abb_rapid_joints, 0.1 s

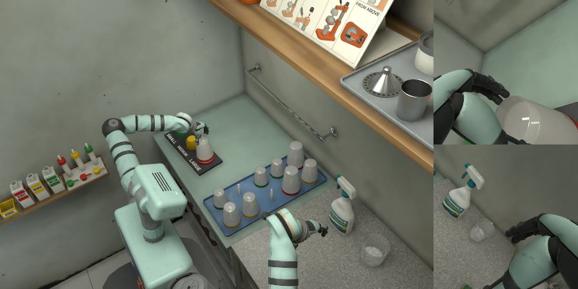R joints 111 95 -56 112 139 -116 85, 411 -297 439, 0 0 -100, 100 0 0, 81, tips 13 -10 103, 18 89 104, 3 90 105. L joints 83 113 -89 114 85 -60 81, 440 512 167, 0 -1 -100, -85 -52 0, 65, tips 12 0 104, 18 -77 105, 3 -77 105. Torso joints 253. Base. Camera 4 -737 1478, 26 64 -72, 87 -48 -12
T_ROB_R: MoveAbsJ [111.3,95.2,-56.4,111.8,138.9,-116.2,84.7], vmax, fine, tool0;
T_ROB_R: g_MoveTo 80.6;
T_ROB_R: Set_thumb [12.6,-10.3,103.3];
T_ROB_R: Set_index [17.8,89.0,104.3];
T_ROB_R: Set_middle [3.4,89.6,105.3];
T_ROB_L: MoveAbsJ [83.1,112.6,-88.9,113.8,84.6,-60.3,81.1], vmax, fine, tool0;
T_ROB_L: g_MoveTo 64.9;
T_ROB_L: Set_thumb [12.1,0.4,104.1];
T_ROB_L: Set_index [18.0,-77.1,105.3];
T_ROB_L: Set_middle [3.4,-77.1,105.4];
Set_torso [253.1];
Set_base [0.0,0.0,0.0];

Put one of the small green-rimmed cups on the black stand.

T_ROB_R: MoveAbsJ [111.2,95.1,-56.4,111.8,138.8,-116.2,84.7], vmax, fine, tool0;
T_ROB_L: MoveAbsJ [85.0,110.7,-86.2,113.3,88.3,-66.3,82.9], vmax, fine, tool0;
T_ROB_L: g_MoveTo 74.0;
T_ROB_L: Set_thumb [12.1,4.2,104.1];
T_ROB_L: Set_index [18.0,-82.0,105.3];
T_ROB_L: Set_middle [3.4,-82.1,105.4];
